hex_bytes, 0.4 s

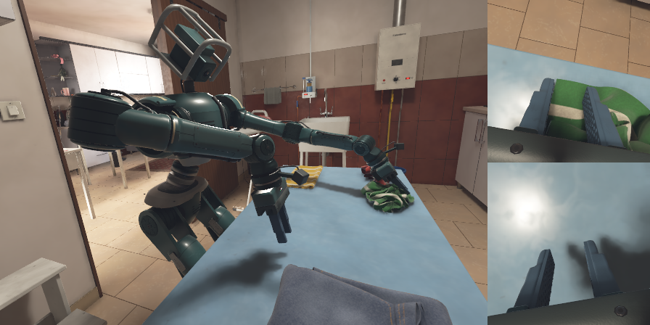R 71 311 508, 23 97 -9, -40 1 -92, 33. L 543 354 802, 58 76 -28, -41 -3 -91, 32. Base. Camera 1172, -2 25 97, 100 8 0

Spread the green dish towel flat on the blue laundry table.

800800800800800800B377E07FE825800800800B5D800800800
